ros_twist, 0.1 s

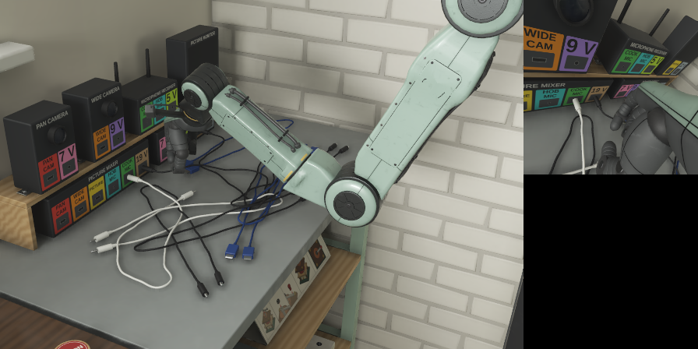R 665 -34 74, 10 8 -99, 67 -75 1, 10, tips 22 36 129, 24 77 131, 8 52 89, -14 49 79. Base. Camera -47 1004 707, 39 -80 -46, -90 -45 2

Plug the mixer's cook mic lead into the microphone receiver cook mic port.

twist: {linear: {x: -0.046, y: -0.015, z: -0.026}, angular: {x: -0.55, y: 0.36, z: 1.24}}
gripper: {position: 0.010}
thumb: {thumb_x: 0.000, thumb_y: 0.000, thumb_z: 0.000}
index: {index_x: 0.000, index_y: 0.000, index_z: 0.000}
middle: {middle_x: 0.000, middle_y: 0.000, middle_z: 0.000}
ring: {ring_x: 0.000, ring_y: 0.000, ring_z: 0.000}
cmd_vel: {linear: {x: 0.000, y: 0.000}, angular: {z: 0.00}}
